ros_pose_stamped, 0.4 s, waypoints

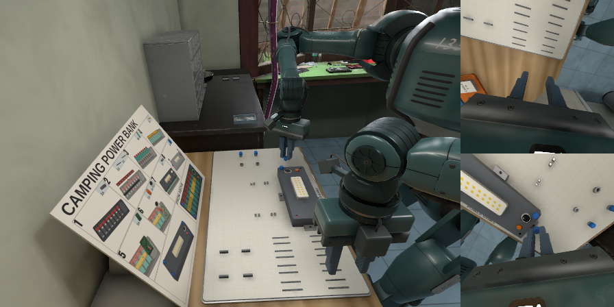R 358 -128 79, 1 0 -100, 78 -62 1, 11. L 361 298 138, 0 -1 -100, -100 1 0, 37. Base. Camera 530 539 499, 0 -86 -52, -100 3 -5
right_pose: {position: {x: 0.3579, y: -0.1275, z: 0.0786}, orientation: {x: 0.901, y: 0.434, z: 0.002, w: 0.002}}
right_gripper: {position: 0.0108}
left_pose: {position: {x: 0.3606, y: 0.2977, z: 0.1380}, orientation: {x: 0.704, y: -0.710, z: 0.002, w: 0.002}}
left_gripper: {position: 0.0370}
base: {forward: 0.0000, left: 0.0000, turn_left: 0.000}

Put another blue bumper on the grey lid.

right_pose: {position: {x: 0.3133, y: -0.1099, z: 0.0678}, orientation: {x: 0.925, y: 0.380, z: 0.001, w: -0.002}}
right_gripper: {position: 0.0005}
left_pose: {position: {x: 0.3605, y: 0.2976, z: 0.1374}, orientation: {x: 0.706, y: -0.708, z: 0.002, w: 0.001}}
base: {forward: -0.0004, left: -0.0003, turn_left: 0.000}
